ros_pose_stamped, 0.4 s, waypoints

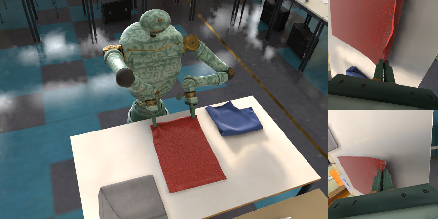R 388 -75 843, 57 2 -82, -82 0 -57, 4. L 384 175 841, 55 -1 -83, -83 0 -55, 4. Base. Camera 1530 -451 2150, -67 25 -70, 32 95 4
right_pose: {position: {x: 0.3884, y: -0.0753, z: 0.8433}, orientation: {x: -0.676, y: 0.674, z: -0.204, w: 0.215}}
right_gripper: {position: 0.0042}
left_pose: {position: {x: 0.3844, y: 0.1745, z: 0.8407}, orientation: {x: -0.677, y: 0.677, z: -0.207, w: 0.203}}
left_gripper: {position: 0.0043}
base: {forward: 0.0000, left: 0.0000, turn_left: 0.000}

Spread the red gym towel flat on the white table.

right_pose: {position: {x: 0.3875, y: -0.0761, z: 0.8430}, orientation: {x: -0.678, y: 0.674, z: -0.205, w: 0.210}}
right_gripper: {position: 0.0000}
left_pose: {position: {x: 0.3834, y: 0.1747, z: 0.8397}, orientation: {x: -0.677, y: 0.678, z: -0.205, w: 0.201}}
left_gripper: {position: 0.0000}
base: {forward: -0.0001, left: 0.0001, turn_left: 0.000}
